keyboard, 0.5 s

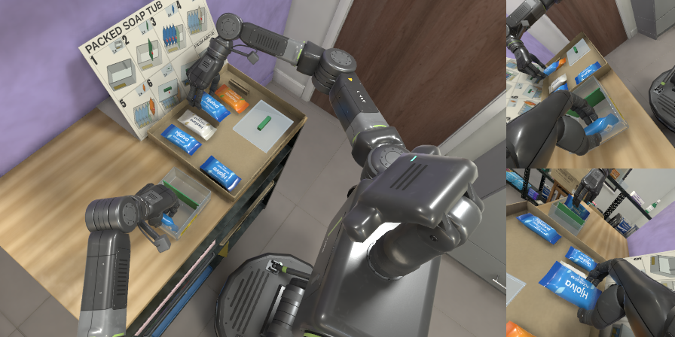R -39 817 664, -5 100 -6, -63 -7 -78, 47, tips 15 16 124, 24 78 126, 7 78 125, -10 42 56, -22 41 51. L -113 821 287, -2 100 -3, -55 -4 -83, 20, tips 15 -27 125, 24 -62 126, 7 -62 127, -10 -43 56, -22 -41 51. Base. Camera 1733, 12 88 47, 99 -13 0

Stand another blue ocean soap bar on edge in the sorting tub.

R> a12 r19 s67 k6 j5 x15 L> d2 r31 w3 i3 l3 z12 thumb 0 4 0 index 0 -8 0 middle 0 -8 0 ring 0 1 6 little 0 1 4
